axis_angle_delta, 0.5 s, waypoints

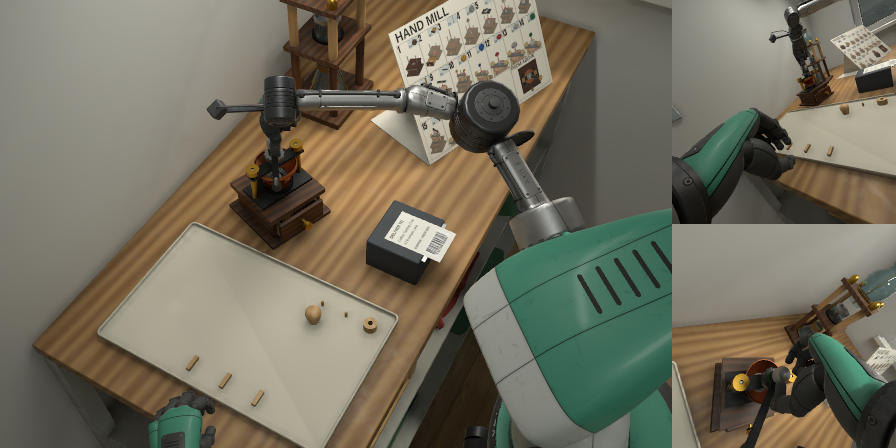R 617 -432 1049, 1 -1 -100, 37 -93 1, 18, tips 17 24 107, 17 70 108, 6 44 74, -9 40 65, -21 39 60. L 564 85 968, 1 -55 -83, -41 76 -51, 16, tips 15 -32 124, 21 -62 125, 4 -62 125, -13 -63 122, -28 -65 109. Base. Camera 256 473 2004, 16 -61 -78, -97 -25 -1

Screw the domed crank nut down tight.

right position: 0.2 -0.1 -0.1; rotation: 0.00 0.01 1.00 61.2; gripper: 2.0; thumb: 0.0 -0.1 0.0; index: 0.0 0.0 0.0; middle: 0.0 0.0 0.0; ring: 0.0 0.0 0.1; little: 0.0 0.0 0.0
left position: 0.0 0.0 0.0; rotation: 0.96 0.24 0.16 0.1; gripper: 1.6; thumb: 0.0 0.0 0.0; index: 0.0 0.0 0.0; middle: 0.0 0.0 0.0; ring: 0.0 -0.1 0.0; little: 0.0 0.0 0.0
base: 0.0 0.0 0.0
